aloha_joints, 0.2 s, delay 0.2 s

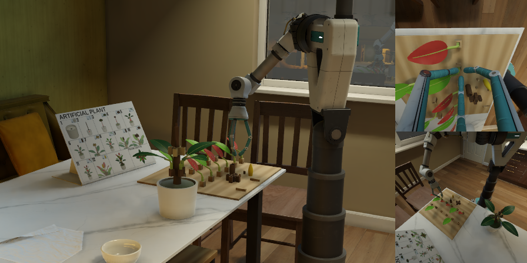R joints 76 109 -125 89 -64 44 27, 184 -596 70, 7 22 -97, -42 89 17, 16, tips 0 -14 199, 12 7 199, -12 7 199. Torso joints 460. Base. Camera 656 1736 698, -13 -97 -22, -99 13 1
[1.321, 1.901, -2.186, 1.558, -1.109, 0.774, 0.478, 0.09, 0.000, -0.014, 0.199, 0.012, 0.007, 0.199, -0.012, 0.007, 0.199, 0.460, 0.000, 0.000, 0.000]

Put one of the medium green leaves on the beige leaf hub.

[1.333, 1.842, -2.257, 1.523, -1.057, 0.716, 0.458, 0.09, 0.000, -0.014, 0.199, 0.013, 0.007, 0.199, -0.013, 0.007, 0.199, 0.460, 0.000, 0.000, 0.000]
